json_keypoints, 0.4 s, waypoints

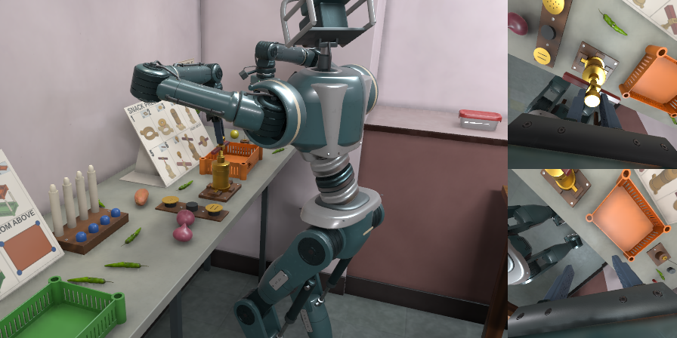R 321 -103 244, 0 0 -100, 98 -18 0, 70. L 323 117 192, -14 -9 -99, 57 -82 -1, 26. Base. Camera -665 1158 642, 59 -72 -36, -77 -64 3
{"right": {"points": [321.4, -102.8, 363.9, 276.8, -94.8, 243.9, 365.7, -111.3, 243.9]}, "left": {"points": [339.5, 127.5, 309.9, 336.1, 98.1, 191.3, 309.6, 136.3, 191.7]}, "base": [0.0, 0.0, 0.000]}

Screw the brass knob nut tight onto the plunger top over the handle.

{"right": {"points": [321.2, -103.1, 364.3, 276.7, -94.9, 244.3, 365.6, -111.4, 244.3]}, "left": {"points": [339.7, 110.8, 311.1, 316.0, 99.2, 192.6, 328.6, 133.0, 192.3]}, "base": [0.1, -0.1, 0.000]}
